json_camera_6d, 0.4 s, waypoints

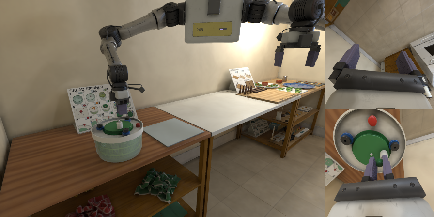R -191 12 812, 2 95 32, 45 28 -85, 17. L 477 -165 632, 1 95 32, 98 4 -17, 94. Base. Camera 498, -1 -95 -32
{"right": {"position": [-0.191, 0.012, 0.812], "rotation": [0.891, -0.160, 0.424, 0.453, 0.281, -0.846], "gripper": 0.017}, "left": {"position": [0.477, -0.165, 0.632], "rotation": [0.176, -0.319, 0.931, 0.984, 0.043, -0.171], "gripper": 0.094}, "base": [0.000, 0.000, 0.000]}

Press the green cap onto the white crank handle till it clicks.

{"right": {"position": [-0.203, 0.013, 0.792], "rotation": [0.894, -0.149, 0.422, 0.448, 0.282, -0.848], "gripper": 0.000}, "left": {"position": [0.477, -0.166, 0.632], "rotation": [0.176, -0.319, 0.931, 0.984, 0.044, -0.171], "gripper": 0.094}, "base": [0.000, 0.000, 0.001]}
